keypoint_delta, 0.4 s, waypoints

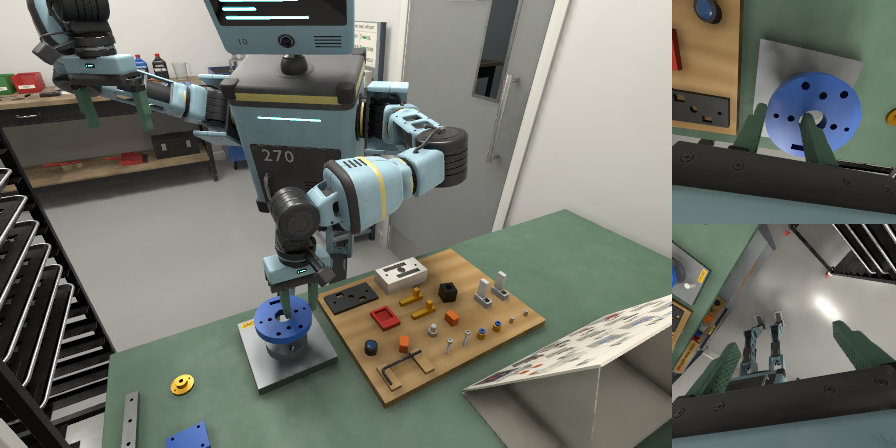R -429 194 693, 0 100 0, -98 0 19, 110. L -72 494 491, -1 100 -1, -91 -2 -41, 41. Base. Camera 603, 0 53 85, 100 0 0

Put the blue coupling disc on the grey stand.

R500500500 L497510505508500502489500497 B500500500
